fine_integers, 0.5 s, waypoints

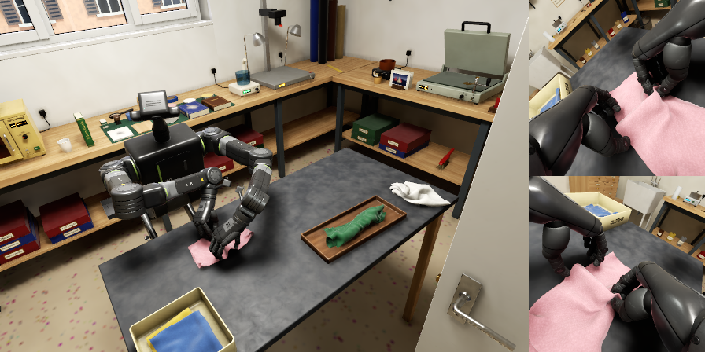R 473 -22 26, 37 9 -93, 34 -94 5, 0, tips 13 43 122, 22 54 126, 3 54 125, -13 47 122, -27 49 110. L 566 -24 37, -8 -1 -100, 24 97 -3, 48, tips 15 -16 124, 21 -78 125, 4 -78 125, -13 -79 121, -28 -81 109. Base. Camera 1303 -333 823, -70 47 -54, 59 80 -8
47269,-2160,2569,-30133,-5423,-6028,0,1313,4340,12181,2172,5412,12588,283,5371,12507,-1252,4665,12192,-2698,4871,10961,56579,-2395,3743,-3773,-30365,337,4761,1481,-1561,12424,2092,-7794,12503,400,-7850,12479,-1267,-7923,12138,-2787,-8071,10902,0,0,0

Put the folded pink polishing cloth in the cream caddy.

47259,-2213,2565,-30130,-5424,-6035,0,1879,6919,10834,1934,3403,11648,492,4480,12019,-1252,4752,12193,-2709,4957,10960,56590,-2300,3173,-3773,-30367,332,3290,1490,-2359,12428,2089,-6957,12502,403,-7072,12476,-1265,-6988,12142,-2794,-6917,10902,-2,-17,-2
